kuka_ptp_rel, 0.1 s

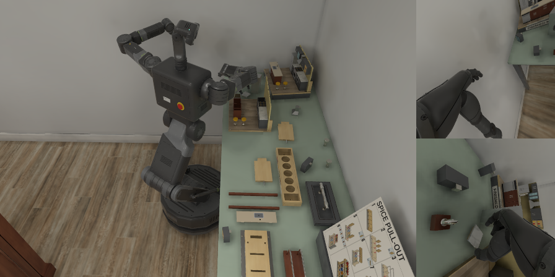R joints 80 0 -110 65 44 -86 74, 560 -48 844, -5 -50 -87, 99 -10 0, 41, tips 15 8 124, 15 85 125, 6 43 74, -10 40 66, -21 39 59. L joints 113 81 -104 103 87 -61 15, 471 415 1071, 0 0 -100, -99 17 0, 96, tips 15 26 115, 21 -119 116, 4 -120 117, -12 -119 114, -29 -116 93. Torso joints 324. Base. Camera -1007 -985 2124, 56 46 -69, 61 -79 -3

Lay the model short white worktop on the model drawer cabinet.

R: PTP_REL {A1 -0.69, A2 0.37, A3 -0.34, A4 -0.06, A5 -0.58, A6 0.56, A7 0.34}
